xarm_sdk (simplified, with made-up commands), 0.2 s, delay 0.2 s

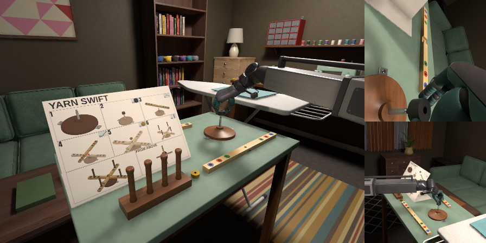R 869 -114 122, 35 -18 -92, 50 87 2, 29, tips 15 25 122, 21 69 123, 4 69 123, -12 62 120, -28 65 108. Base. Camera 224 504 400, 80 -49 -36, -52 -85 0
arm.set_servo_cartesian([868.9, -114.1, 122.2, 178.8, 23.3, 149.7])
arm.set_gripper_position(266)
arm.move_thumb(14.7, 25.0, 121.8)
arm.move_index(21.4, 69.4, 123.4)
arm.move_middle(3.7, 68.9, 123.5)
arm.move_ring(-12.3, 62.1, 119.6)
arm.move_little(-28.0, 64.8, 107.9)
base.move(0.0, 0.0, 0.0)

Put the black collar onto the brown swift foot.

arm.set_servo_cartesian([869.6, -113.3, 106.4, 178.5, 23.2, 149.6])
arm.set_gripper_position(127)
arm.move_thumb(14.8, 30.1, 120.8)
arm.move_index(20.3, 63.8, 122.2)
arm.move_middle(3.8, 65.2, 122.2)
arm.move_ring(-12.3, 61.1, 119.6)
arm.move_little(-28.0, 63.4, 107.9)
